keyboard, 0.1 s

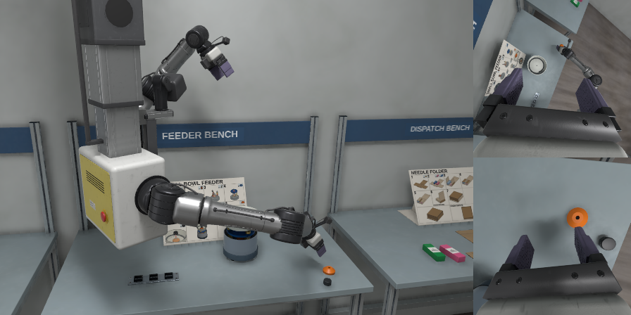R 343 817 1400, 42 83 36, 54 9 -84, 72. L -49 118 1525, 59 80 8, 40 -20 -90, 94. Base. Camera 922, 0 29 96, 100 -2 0

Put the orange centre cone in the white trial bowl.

R> d17 f11 s4 k1 e1
